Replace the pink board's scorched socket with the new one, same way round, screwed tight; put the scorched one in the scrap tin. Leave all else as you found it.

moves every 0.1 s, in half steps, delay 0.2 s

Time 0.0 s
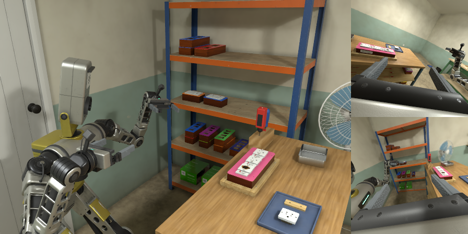C521 R457609468548507588588496452110e399670417 L493624590548507413414483451110e440687643

hold
R500498500 L500498500
R500490500e500490500 L500490500e500490500
R500480500e500480500 L500480500e500480500
R500470500e500470500 L500470500e500470498
R500462500e500462500 L500462500e500462500
R500452500e502454500 L500454500e502454502
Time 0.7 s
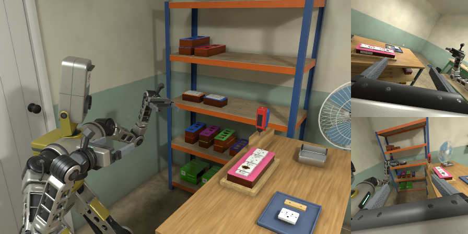C521 R457606468548507588588496452110e399666417 L493621590548507413414483451110e441683643

R500448500e504450498 L500448500e502450504
R500450500e502452498 L500450500e502450504
R500456500e500456500 L500456500e500456502
R500460500e498460500 L500460500e500460500
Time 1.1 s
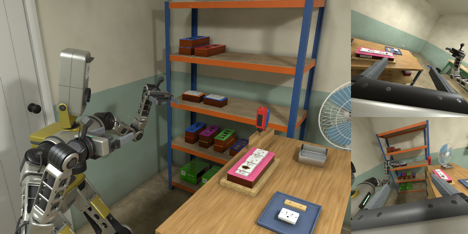C521 R457595468548507588588496452110e400656417 L493610590548507413414483451110e441672644

R500462500e498462500 L500462500e500462498
R500460500e500460500 L500460500e500460500
R500460500e500460500 L500460500e500460500
R500462500e500462500 L500460500e500462498
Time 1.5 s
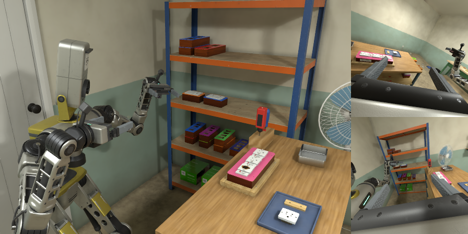C521 R457587468548507588588496452110e400647417 L493602590548507413414483451110e441664644

R500460500e500460500 L500460500e500460498
R500456500e502456500 L500456500e500456500
R500454500e500456500 L500456500e500454502
R500458500e500458500 L500458500e500458500
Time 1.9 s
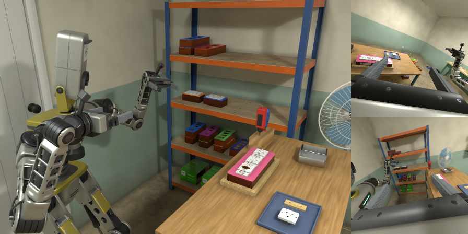C521 R457578468548507588588496452110e400638417 L493593590548507413414483451110e441655644

R500460500e500460500 L500460500e500460500
R500462500e498462500 L500462500e500462498
R500462500e498462500 L500462500e498462498
R500460500e500458500 L500458500e500458500
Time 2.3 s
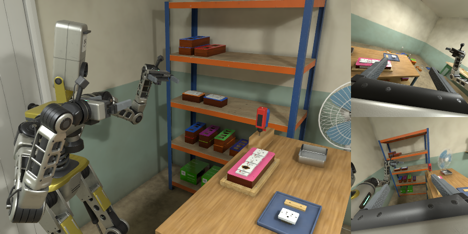C521 R457569468548507588588496452110e400629417 L493584590548507413414483451110e441646644

R500458500e502458500 L500456500e500456502
R500458500e500458500 L500458500e500458500
R500458500e500458500 L500460500e500460498
R500458500e500458500 L500460500e500460498
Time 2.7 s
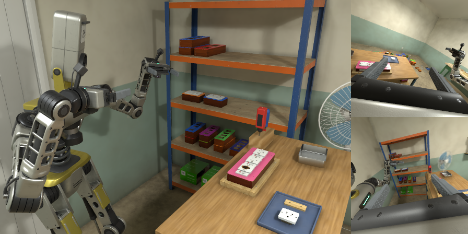C521 R457560468548507588588496452110e400620417 L493575590548507413414483451110e441637644

R500462500e498462500 L500462500e498462498
R500472500e494468501 L500470500e495470493
R500482500e494480501 L500482500e496480496
hold
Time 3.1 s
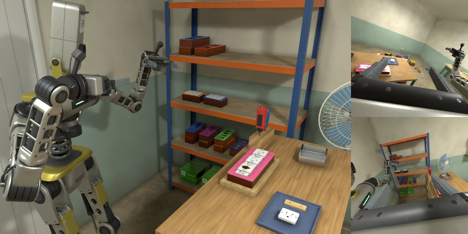C521 R457552468548507588588496452110e399612417 L493566590548507413414483451110e441629643

hold
R496524496491506509500 L500498500
R491554491482512518500
R484584484475518525500
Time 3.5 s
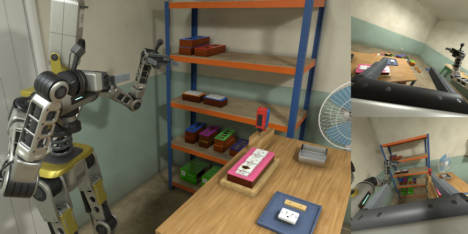C521 R457551468548508587588496452110e398611417 L493565590548507413414483451110e440628643

R482600482470522531500
R480608480466524534500
R478610479464524536500
R476610479466524536500e433482490
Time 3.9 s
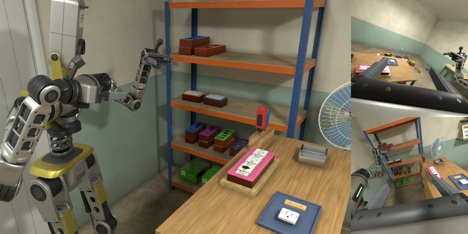C521 R453569464556534576580503440110e382610413 L493565590548507413414483451110e440628643

R476608477466524534500e442482495
R474606477466524534500e450478496
R474602477466524534500
R476590479470520531500
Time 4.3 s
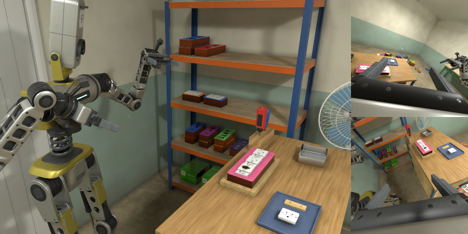C521 R449593460555565553567505426110e369607412 L493565590548507413414483451110e440628643

R480574482475516523500
R485554486482512518500
R491534491488510513500
R495514495
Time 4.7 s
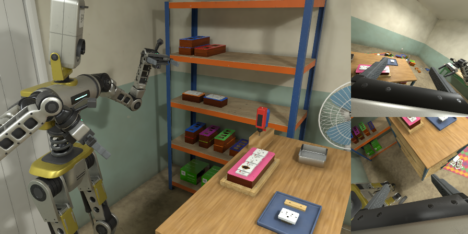C521 R444611456545584531555501416110e364602411 L493565590548507413414483451110e440628643

R498504500498500502500
hold
hold
hold
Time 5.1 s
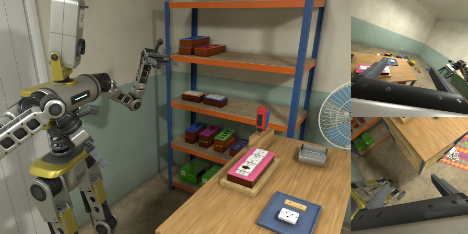C521 R443614455542587526553500415110e364601411 L493565590548507413414483451110e440628643

B501500504
B503500511
B504500520
B506500528
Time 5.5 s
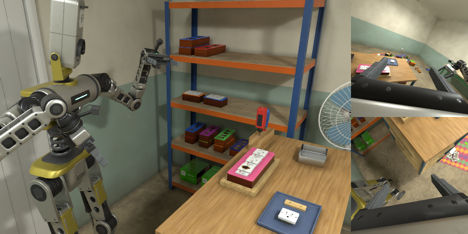C521 R445614456542587527554500416110e366601410 L493565592550507413415483450110e439628643

L500500502 B508500536
B510500543
R502500500 B511501550
B513501556
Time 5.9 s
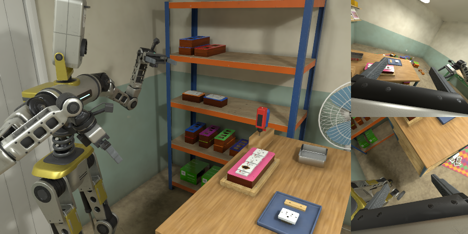C521 R456614461539587531562500422110e383601409 L490565602558507419421483442110e432628648

L499500502 B514501562
R502500501 B515501567
B516501572
B518501576
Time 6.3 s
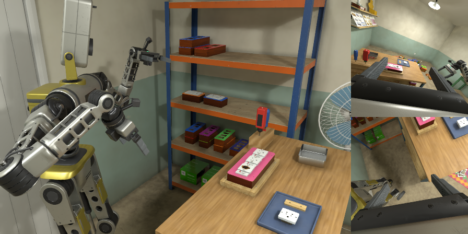C521 R475614475533587538575500434110e412602410 L483565619572507431432483428110e417628654

B518501580
L500500500 B518501582
B519502584
B519502585
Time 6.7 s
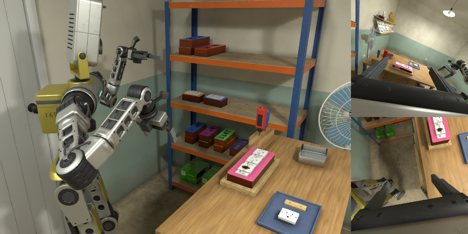C521 R495614497523587544588500453110e449602419 L469565639586507449451483415110e397628657

B519502585
B519501583
B519501582
B518501580
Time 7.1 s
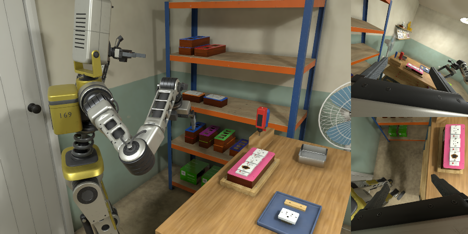C521 R510614525511587549597500477110e485602438 L449565656596507472474483405110e375628656

B517501576
B516501572
B515501568
B514501563
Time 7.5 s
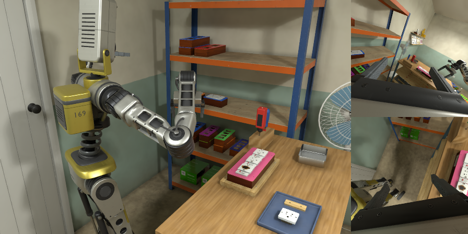C521 R517614553500587550600500500110e513602463 L428565667600507495496483402110e356628650

B513501557
B511501550
B510500543
R499500498 L502500499 B508500536
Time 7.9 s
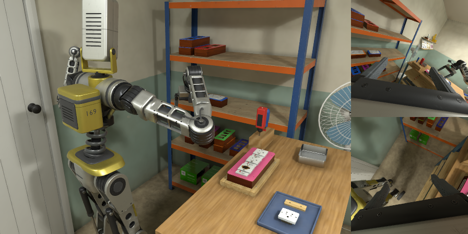C521 R518614575491587549599500517110e529602485 L411565672599507512513483402110e343628642

B506500528
B504500520
B503500512
R502500498 L502500500 B502500503
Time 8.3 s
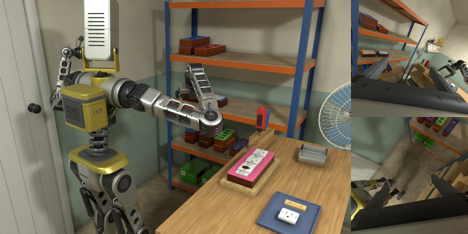C521 R517614586487587548597500525110e536602497 L402565673598507521522483404110e337628638

B505500493
B512500483
B520500472
L505500503 B528499461
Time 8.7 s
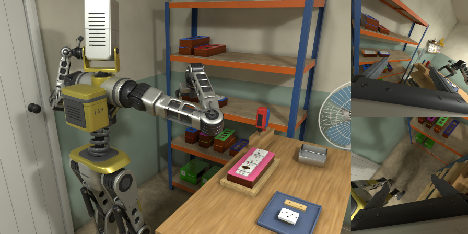C521 R519614585488587549597500524110e537601497 L405565674598507519520483404110e340628641

L504500501 B534498451
R501502498500502500500 B540498443
B545498436
B550497430
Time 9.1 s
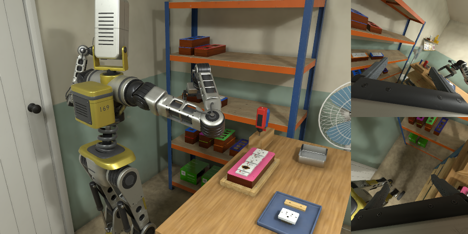C521 R532614582495587550600500510110e537601491 L432565686600507506507483402110e361628662

L503500501 B553496425
B555496421
B556496419
L500500500 B556496419
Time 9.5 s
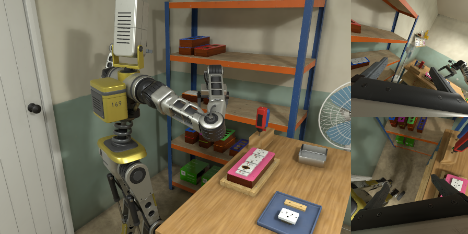C521 R551614573506587550599500487110e536601483 L476565696598507484485483403110e402628688

B555496421
B553496424
B550496428
B546497434
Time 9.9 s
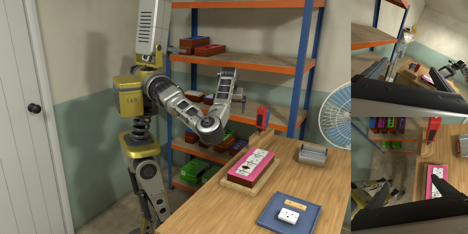C521 R568614559518587547594500465110e532601475 L525565696592507461463483409110e450628705

B541498441
B535498450
B528499459
L496498499 B521499469
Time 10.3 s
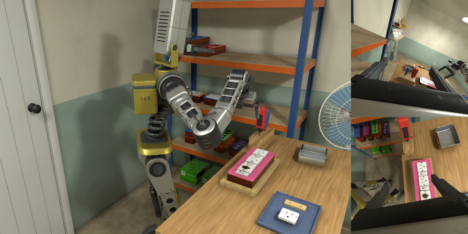C521 R579614545526587543586500449110e529601469 L561565688583507445447483417110e489628710

R499498502 B514500479
B507500491
L496500502
hold
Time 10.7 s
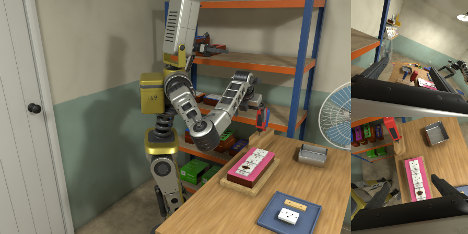C521 R583614540528587541582500443110e528601467 L574565683580507440442483421110e504628710

hold
R502500501500498500500
hold
R500500500
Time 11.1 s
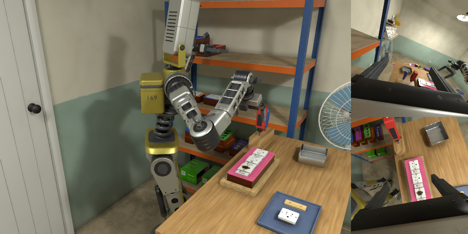C521 R582614540528587541582500443110e528601467 L573565684580507440442483421110e503628710

hold
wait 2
E488506
E464518
E431535
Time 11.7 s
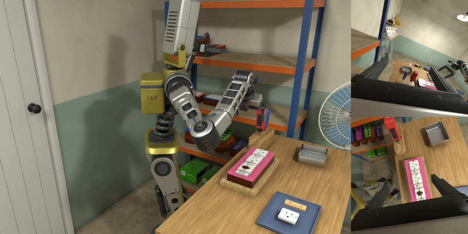C521 R582614540528587541583500444110e528601467 L573565684580507440442483421110e503628710

E399551
E373564
E356572
E352575
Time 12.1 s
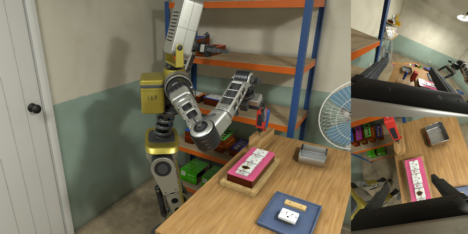C521 R582614540528587541583500444110e528601467 L573565684580507440442483421110e503628710

E360571
E380561
E410545
E446527
